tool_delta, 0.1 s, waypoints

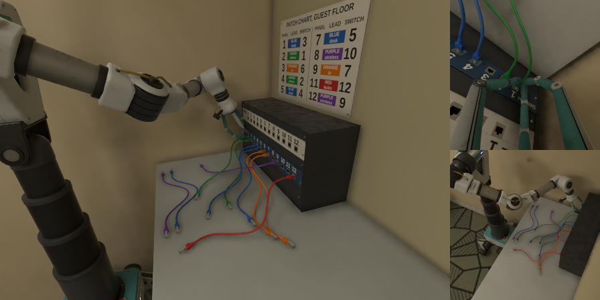R 57 341 925, 37 91 17, -41 -1 91, 1, tips 0 -15 197, 3 -2 199, -3 -1 199. Base. Camera 1262, -3 40 92, 100 6 0

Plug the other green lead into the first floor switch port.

R497498500500498499570t500536484i451476466m549474465 B500501500
